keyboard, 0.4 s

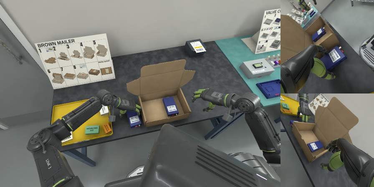R 297 689 376, -17 98 12, -69 -20 69, 56, tips 15 11 125, 21 82 126, 4 82 125, -13 82 121, -27 85 109. L -67 803 377, 0 100 -1, -98 0 -21, 81, tips 15 1 125, 24 -94 125, 6 -94 125, -10 -40 66, -21 -39 60. Base. Camera 848, -1 84 54, 100 1 0

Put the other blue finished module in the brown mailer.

R> x1 L> d15 f1 w3 x1 middle 0 -1 0
